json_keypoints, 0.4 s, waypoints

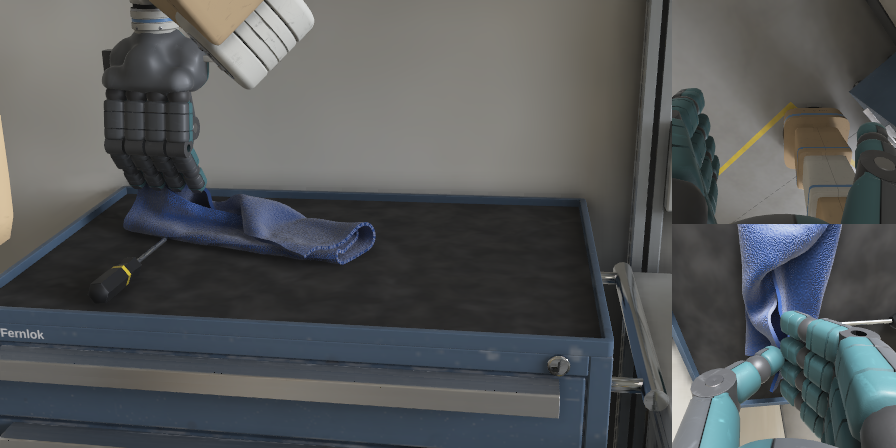R 529 -531 85, 0 0 -100, -61 79 0, 0, tips 0 -13 181, 43 7 184, 14 7 184, -14 7 184, -43 7 184. L 653 241 98, 0 0 -100, 0 -100 0, 156, tips 0 97 180, 43 -93 183, 14 -93 183, -14 -93 183, -43 -93 183. Camera -586 -41 407, 79 -53 -32, -56 -82 -3
{"right": {"points": [529.1, -530.7, 204.9, 535.0, -538.9, 84.9, 522.7, -523.1, 84.9], "thumb": [0.0, -13.5, 180.8], "index": [42.7, 7.0, 184.0], "middle": [14.2, 7.0, 184.0], "ring": [-14.2, 7.0, 184.0], "little": [-42.7, 7.0, 184.0]}, "left": {"points": [653.1, 240.9, 217.5, 652.8, 153.0, 97.3, 652.8, 329.4, 97.7], "thumb": [0.0, 96.6, 180.2], "index": [42.7, -93.4, 183.4], "middle": [14.2, -93.4, 183.4], "ring": [-14.2, -93.4, 183.4], "little": [-42.7, -93.4, 183.4]}}

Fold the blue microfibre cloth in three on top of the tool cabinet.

{"right": {"points": [510.1, -526.6, 188.3, 516.0, -534.8, 68.3, 503.7, -519.0, 68.3], "thumb": [0.0, 16.6, 163.8], "index": [42.7, -6.5, 177.9], "middle": [14.2, -6.5, 178.0], "ring": [-14.2, -6.5, 178.0], "little": [-42.7, -6.1, 177.9]}, "left": {"points": [652.8, 240.8, 217.8, 652.5, 153.0, 97.5, 652.5, 329.4, 98.0]}}
